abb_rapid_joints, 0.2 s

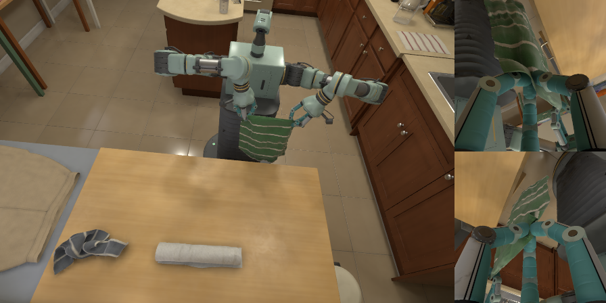R joints 124 28 -87 111 -88 98 56, 383 -30 1089, 7 24 -97, -100 1 -7, 2, tips 0 -9 143, 8 3 142, -9 4 143. L joints 115 57 -78 118 -86 101 38, 383 175 1087, 7 -47 -88, 100 4 6, 0, tips 0 10 144, 5 -3 142, -5 -4 143. Torso joints 258. Base. Camera 1111 -108 1848, -58 1 -82, -8 99 7
T_ROB_R: MoveAbsJ [124.1,27.7,-87.1,111.0,-88.1,98.3,56.1], vmax, fine, tool0;
T_ROB_R: g_MoveTo 2.0;
T_ROB_R: Set_thumb [0.0,-8.9,143.3];
T_ROB_R: Set_index [7.7,3.4,142.4];
T_ROB_R: Set_middle [-9.0,3.9,142.9];
T_ROB_L: MoveAbsJ [115.0,57.3,-78.4,117.5,-85.9,100.8,38.1], vmax, fine, tool0;
T_ROB_L: g_MoveTo 0.0;
T_ROB_L: Set_thumb [0.0,10.2,143.6];
T_ROB_L: Set_index [4.5,-3.2,142.4];
T_ROB_L: Set_middle [-5.5,-3.9,143.3];
Set_torso [258.1];
Set_base [0.0,0.0,0.0];

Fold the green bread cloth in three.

T_ROB_R: MoveAbsJ [119.8,28.8,-88.0,116.1,-90.6,94.0,60.9], vmax, fine, tool0;
T_ROB_R: g_MoveTo 12.1;
T_ROB_R: Set_thumb [0.0,8.8,132.1];
T_ROB_R: Set_index [-13.9,-8.2,126.0];
T_ROB_R: Set_middle [15.0,-8.8,125.4];
T_ROB_L: MoveAbsJ [111.5,59.3,-80.7,121.8,-86.7,95.5,39.7], vmax, fine, tool0;
T_ROB_L: g_MoveTo 15.8;
T_ROB_L: Set_thumb [0.0,-7.8,132.6];
T_ROB_L: Set_index [-16.8,10.0,124.7];
T_ROB_L: Set_middle [17.2,10.4,123.9];
Set_base [-0.1,0.0,0.0];
